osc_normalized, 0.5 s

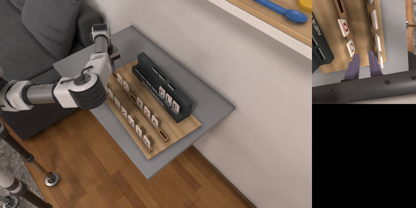R 679 77 135, 0 -1 -100, -100 -5 0, 21. Base. Camera 422 -733 987, 32 50 -81, 84 -54 0

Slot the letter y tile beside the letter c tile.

[-0.265, 0.321, -0.139, 0.010, 0.000, -0.002, 0.62, 0.000, 0.000, 0.000]
